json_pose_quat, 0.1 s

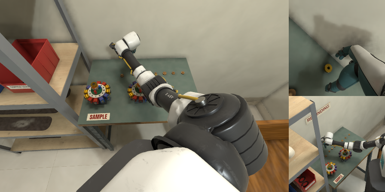R 613 -479 863, 0 0 -100, 85 -53 0, 84, tips 15 -4 124, 23 95 126, 6 95 126, -10 40 66, -22 39 59. Base. Head -45 55. Camera 54 -55 1456, 38 -40 -83, -71 -71 2
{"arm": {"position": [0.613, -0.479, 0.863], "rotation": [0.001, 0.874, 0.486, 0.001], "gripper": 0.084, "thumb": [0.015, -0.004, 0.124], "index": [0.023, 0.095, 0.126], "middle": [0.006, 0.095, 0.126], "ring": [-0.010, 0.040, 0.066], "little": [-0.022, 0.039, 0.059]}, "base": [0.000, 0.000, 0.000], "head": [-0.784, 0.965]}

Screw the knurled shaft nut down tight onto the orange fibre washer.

{"arm": {"position": [0.621, -0.482, 0.854], "rotation": [0.002, 0.874, 0.486, 0.000], "gripper": 0.065, "thumb": [0.015, 0.008, 0.124], "index": [0.023, 0.084, 0.126], "middle": [0.006, 0.084, 0.125], "ring": [-0.010, 0.040, 0.065], "little": [-0.021, 0.039, 0.059]}}
